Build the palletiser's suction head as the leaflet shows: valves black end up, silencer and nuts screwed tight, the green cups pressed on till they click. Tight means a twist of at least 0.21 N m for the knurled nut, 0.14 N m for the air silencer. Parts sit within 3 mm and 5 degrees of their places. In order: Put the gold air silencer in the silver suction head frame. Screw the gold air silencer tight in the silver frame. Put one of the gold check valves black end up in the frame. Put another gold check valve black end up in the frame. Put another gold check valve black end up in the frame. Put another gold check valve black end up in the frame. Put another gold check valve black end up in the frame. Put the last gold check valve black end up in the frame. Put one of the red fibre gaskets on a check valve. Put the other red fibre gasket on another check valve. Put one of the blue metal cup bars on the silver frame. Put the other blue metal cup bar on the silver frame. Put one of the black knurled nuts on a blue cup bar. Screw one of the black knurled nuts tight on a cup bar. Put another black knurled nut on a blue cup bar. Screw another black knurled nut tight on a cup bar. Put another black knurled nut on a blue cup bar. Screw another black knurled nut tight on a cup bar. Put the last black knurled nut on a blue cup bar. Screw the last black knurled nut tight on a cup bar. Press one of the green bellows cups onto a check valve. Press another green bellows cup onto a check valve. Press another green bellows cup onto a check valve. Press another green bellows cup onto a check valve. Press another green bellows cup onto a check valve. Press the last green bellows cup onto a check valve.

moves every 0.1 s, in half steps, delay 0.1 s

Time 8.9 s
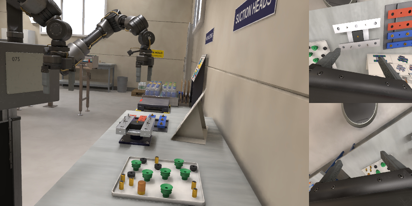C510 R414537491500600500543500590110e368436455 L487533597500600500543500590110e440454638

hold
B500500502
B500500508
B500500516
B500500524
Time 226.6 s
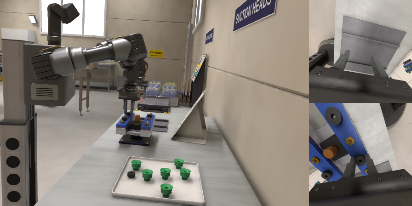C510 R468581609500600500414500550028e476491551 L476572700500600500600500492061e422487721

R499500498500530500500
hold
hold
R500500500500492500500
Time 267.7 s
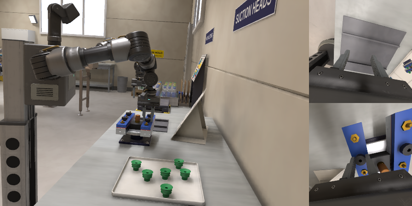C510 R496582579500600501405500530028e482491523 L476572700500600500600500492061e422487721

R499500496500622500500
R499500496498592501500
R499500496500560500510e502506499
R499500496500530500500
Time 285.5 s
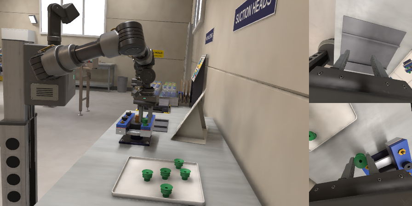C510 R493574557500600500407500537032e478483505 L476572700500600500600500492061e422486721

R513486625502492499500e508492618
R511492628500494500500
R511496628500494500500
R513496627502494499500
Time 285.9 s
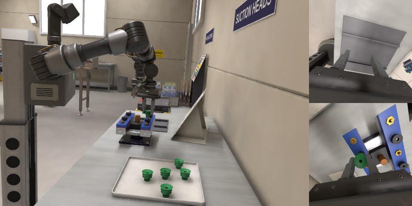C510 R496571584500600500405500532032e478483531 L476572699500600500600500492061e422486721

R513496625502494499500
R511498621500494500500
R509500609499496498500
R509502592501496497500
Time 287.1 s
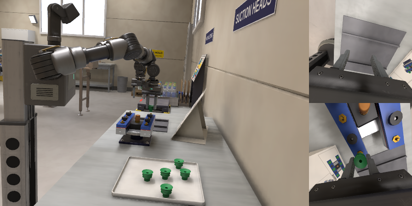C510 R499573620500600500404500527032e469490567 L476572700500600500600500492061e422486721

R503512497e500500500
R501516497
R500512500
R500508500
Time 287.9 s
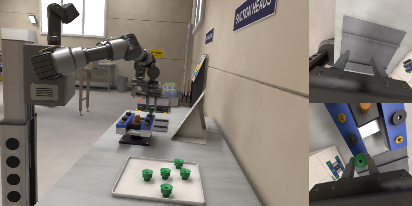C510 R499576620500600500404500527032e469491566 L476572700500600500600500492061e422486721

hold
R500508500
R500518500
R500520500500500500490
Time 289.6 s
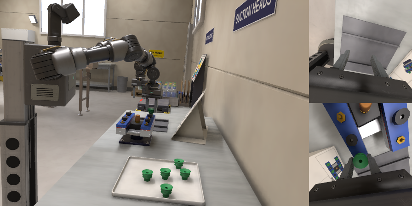C510 R499577620500600500404500527049e469492567 L476572700500600500600500492061e422486721

hold
R499492498
R499476498
R502458489500498500500
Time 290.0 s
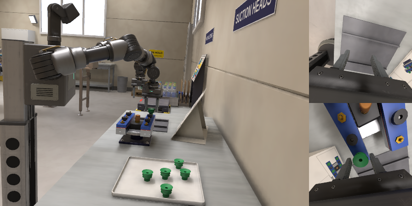C510 R499576620500600500404500527052e469490567 L476572700500600500600500492061e422486721

R506446475
R515458446502496499500
R525486410500494500500
R534510386501494502500e537486396
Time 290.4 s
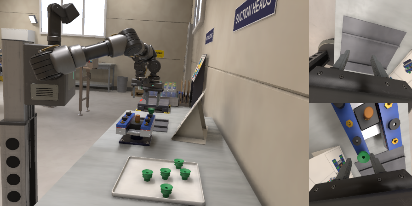C510 R501567612501600500403501525052e472484556 L476572700500600500600500492061e422486721

R536520379501494502500e532490393
R532524382500492500500
R532528382500492500500
R531530385500494500500
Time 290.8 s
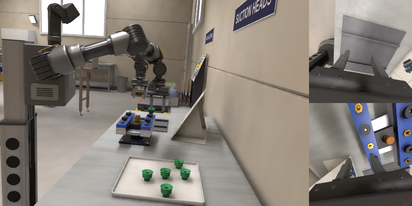C510 R509571588500600500402500520052e478483534 L476572699500600500600500492061e422486721

R533532384500494500500
R534536382498492501500
R533538384498492501500e504518422
R532540387500494500500e500514428
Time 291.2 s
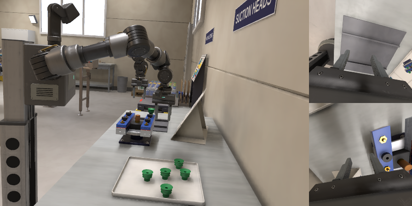C510 R516578564500600500401500515052e480487516 L476572699500600500600500492061e422486721

R532540387500494500500e500530422
R531540385500494500500e498536424
R533542384499492498500e498544429
R534540386499492498500e494540434
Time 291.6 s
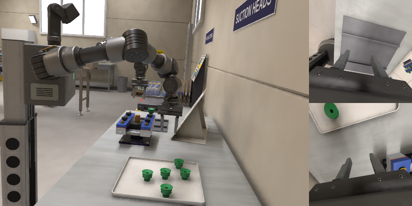C510 R523587541499600501401499510052e480494500 L476572700500600500600500492061e422486721

R531540385498494501500e494548441
R530536394500494500500e493542451
R526534406499494498500e493532462
R519524429499496498500e496522478
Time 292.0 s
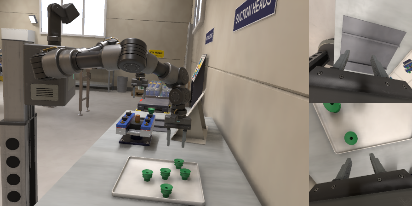C510 R530595518499600501400499505052e479502490 L476572699500600500600500492061e422486721

R513516453
R506508476
R503504490
hold
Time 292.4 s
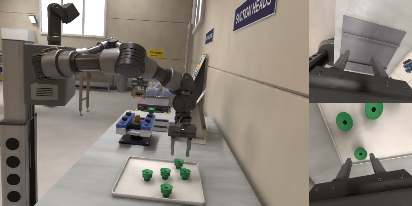C510 R532598509500600500400500504052e479504488 L476572699500600500600500492061e422486721

hold
R498498501500498500500
hold
hold
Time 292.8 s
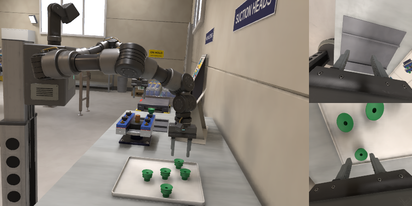C510 R532598509500600500400500503052e479504488 L476572699500600500600500492061e422486721

R500512500500498500500
R498524501500494500500
R498536501500494500500e503530501
R498540501500496500500e503536503
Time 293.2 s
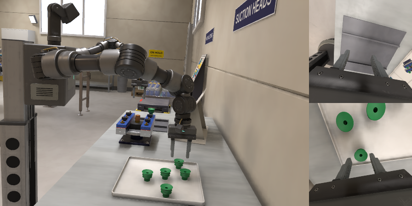C510 R532601509500600500400500500052e479507488 L476572700500600500600500492061e422486721

R500534500500498500500e503532503
R500522500500498500479e503514503
R497514499e501508502
hold
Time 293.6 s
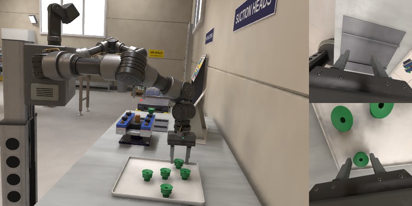C510 R532607509499600500400499498051e480512489 L476572699500600500600500492061e422486721

R500500500
hold
hold
R500496500
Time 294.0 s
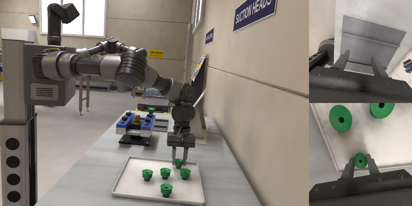C510 R532608509500600500400500498033e480512489 L476572699500600500600500492061e422486721

R499480503
R494460513
R479444542
R460436574500498500500
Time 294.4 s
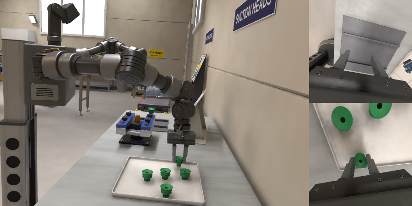C510 R531602511500600500400500498032e479507488 L476572699500600500600500492061e422486721

R448436593500496500500
R445438602500494500500
R444442605e505456537
R444444605499496503500e504440552
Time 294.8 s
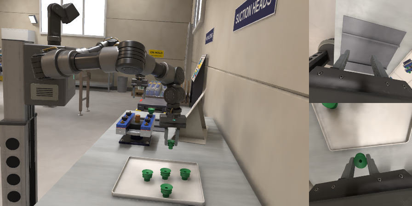C510 R520589530501600500400501496032e479499491 L476572700500600500600500492061e422486721

R443444607501494502500e504442558
R441444608501494502500e502450561
R441448608501496502500e500448570
R441454608501496502500e498452577
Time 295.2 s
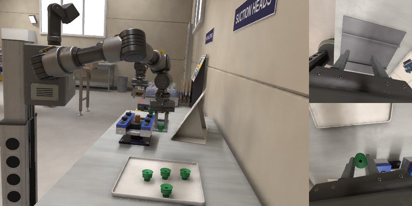C510 R508578552500600500400500492032e479487504 L476572700500600500600500492061e422486721

R440466613500494500500e500466583
R437478616500494500500
R437488616501494502500
R437494616
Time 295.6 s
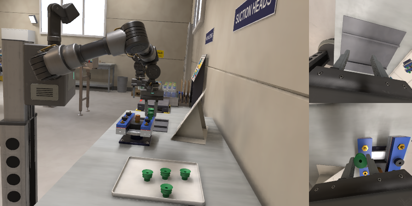C510 R495572575500600499401500489032e479482522 L476572700500600500600500492061e422486721

R437496616500496500500
R437500616500494500500e484498605
R437504616e478502610
R439506615502494499500e472508607
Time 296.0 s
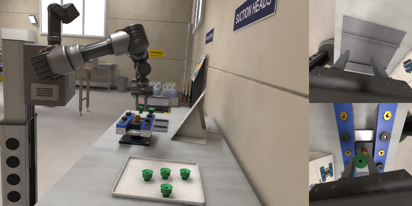C510 R482571599500600499401500485032e475482544 L476572700500600500600500492061e422486721

R444508605e471512597
R452508587500496500500e470510583
R466506561
R477504538503498501500
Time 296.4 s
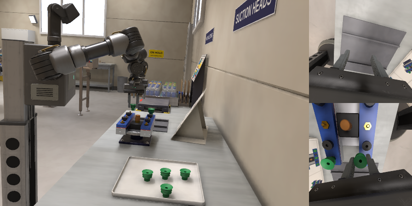C510 R471573619500600499402500482032e469484562 L476572700500600500600500492061e422486721

R491502516
hold
hold
R500500500
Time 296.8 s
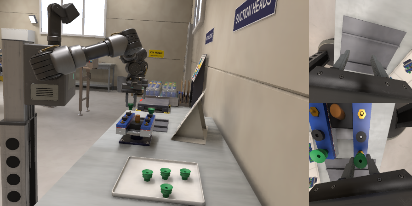C510 R469573622500600500402500482032e469485563 L476572699500600500600500492061e422486721

hold
R500504500
R500512500
R499516498
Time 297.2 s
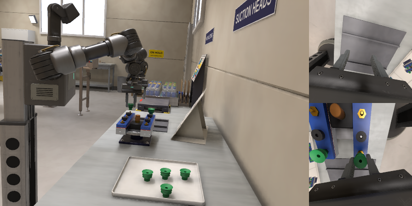C510 R469574623500600500402500482032e469486564 L476572700500600500600500492061e422486721

R500516500
R500510500
hold
R499504498499500498490
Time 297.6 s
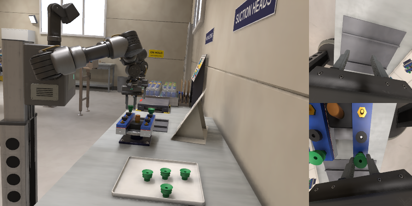C510 R469576623500600500402500482032e469487564 L476572700500600500600500492061e422486721

R499504498500500500490
R499504498498500501490
hold
R500504500500500500490
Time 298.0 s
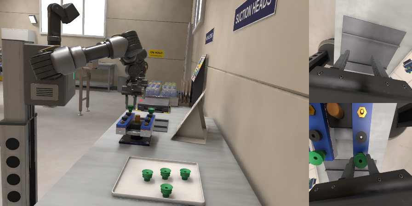C510 R469577623500600500402500482033e469488564 L476572700500600500600500492061e422486721

R500510500500500500490
R500518500500500500490
R500520500500500500490
R500524500500500500490
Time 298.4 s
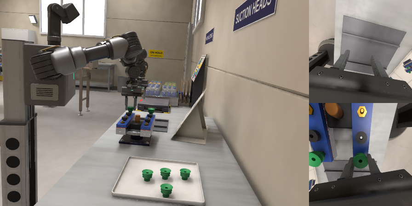C510 R469578623500600500402500482036e469489564 L476572699500600500600500492061e422486721

R500524500
hold
R500516500
R500506500
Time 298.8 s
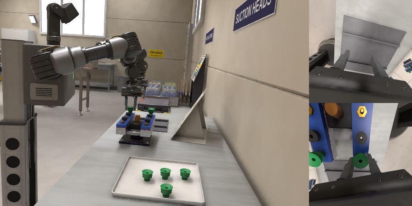C510 R469578623500600501402500482037e470489564 L476572699500600500600500492061e422486721

R500500500
R500494500
hold
hold
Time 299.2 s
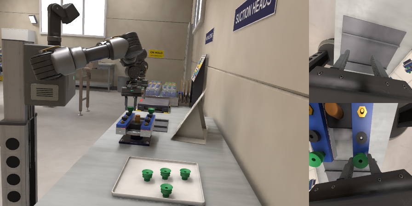C510 R469578622500600500402500482038e470489564 L476572700500600500600500492061e422486721

R500494500500500500514
hold
hold
hold
R499496498
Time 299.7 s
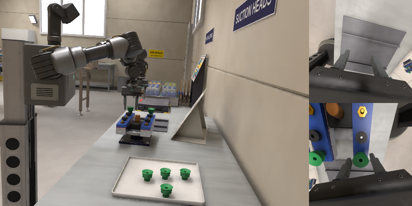C510 R469577623500600500402501482052e470488564 L476572700500600500600500492061e422486721

R501480497
R502466489
R512464457500498500500
R525474421e523472426
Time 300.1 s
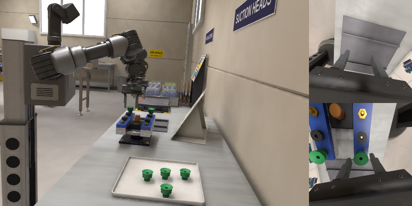C510 R470573621500600500402500482052e470484560 L476572700500600500600500492061e422486721

R536492392499496503500e532480399
R541508377e534494388
R544514372500496500500e530502381
R544516372500496500500e521504380
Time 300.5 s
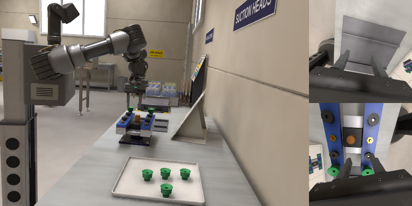C510 R477572599500600500402500480052e477482537 L476572699500600500600500492061e422486721

R542514373500496500500
R542514373
R542518375498496501500
R542522373498496501500
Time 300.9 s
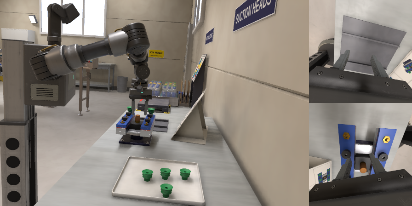C510 R487575573500600501403500477052e479484513 L476572700500600500600500492061e422486721

R542524373e486512395
R540526375499496498500
R541528377
R541532377500496500500
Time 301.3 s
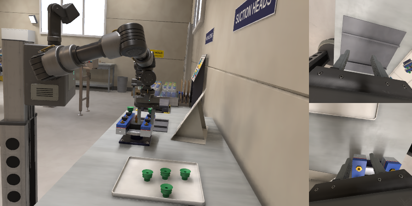C510 R495580547500600500403500474052e476488491 L476572700500600500600500492061e422486721

R541534377
R540536375498496501500e472522427
R541536377e471516436
R540534380499496498500
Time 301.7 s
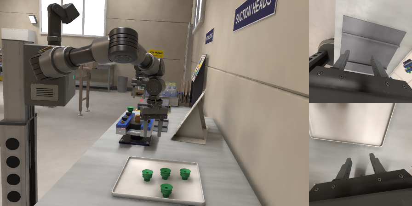C510 R504587521499600500404499471052e470493475 L476572699500600500600500492061e422486721

R541534377e473536442
R540534380499496498500e479542452
R537530389
R532526406
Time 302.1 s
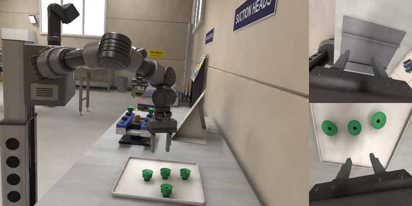C510 R513594496500600500405500469052e466500465 L476572699500600500600500492061e422486721

R523518434497498499500e495528487
R516510460
R506504481
hold
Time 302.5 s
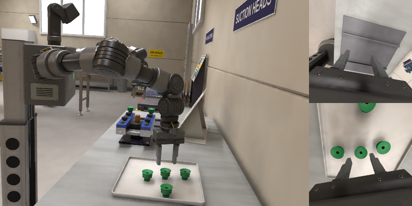C510 R517598484500600500405500468052e465504463 L476572699500600500600500492061e422486721

R500500500
hold
hold
R498510501500496500500
R496522501500492500500
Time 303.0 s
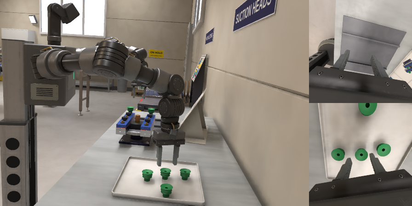C510 R518598484500600499405500468052e465505463 L476572700500600500600500492061e422486721

R496536501500492500500
R498540501
R500536500
R500524500500500500479
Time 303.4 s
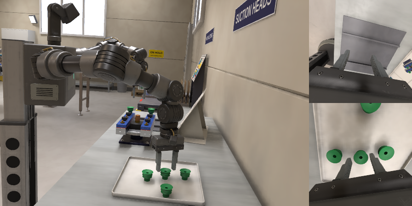C510 R517605484500600499407500464052e466509464 L476572699500600500600500492061e422486721

R500512500
hold
hold
R500498500
